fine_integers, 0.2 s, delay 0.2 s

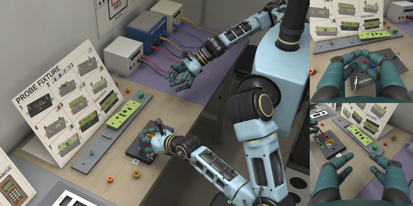R 459 -84 112, 52 63 -58, 77 -64 0, 33, tips 19 -25 131, 19 24 131, -19 29 129, -19 -30 129. L 416 214 85, 86 -23 -46, -26 -96 -2, 0, tips 19 7 131, 19 -6 130, -19 -17 134, -19 5 129. Base. Camera -65 999 1080, 36 -65 -67, -87 -49 0
45857,-8356,11157,-22524,-10501,-11664,3291,1857,-2464,13115,1857,2447,13118,-1857,2923,12907,-1857,-3007,12881,41604,21399,8494,25621,-3585,15552,0,1857,724,13055,1857,-609,13033,-1857,-1718,13363,-1857,451,12925,0,0,0

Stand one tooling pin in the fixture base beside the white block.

45577,-8458,11322,-22508,-10504,-11701,3249,1857,-2467,13113,1857,2354,13115,-1857,2953,12912,-1857,-3063,12832,38941,23449,7700,24575,-4045,16082,0,1857,585,12922,1857,-209,12933,-1857,-439,12911,-1857,449,12917,-39,-7,2
